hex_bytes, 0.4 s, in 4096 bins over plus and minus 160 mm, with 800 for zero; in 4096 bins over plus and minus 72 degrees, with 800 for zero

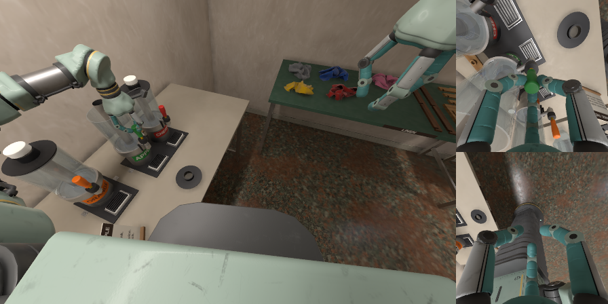R 286 174 257, 0 100 0, 50 0 -87, 32, tips 0 -24 147, 21 12 146, -21 12 146. L -373 435 436, 1 100 -2, 94 -1 -35, 19, tips 0 18 146, 16 -9 146, -15 -8 146. Base. Camera 1527, 0 81 59, 100 0 0

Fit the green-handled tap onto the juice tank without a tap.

7FE7FB800800800800C688008008008008008008008008008037F6864800800800F8E800800800800800800800800800800800800
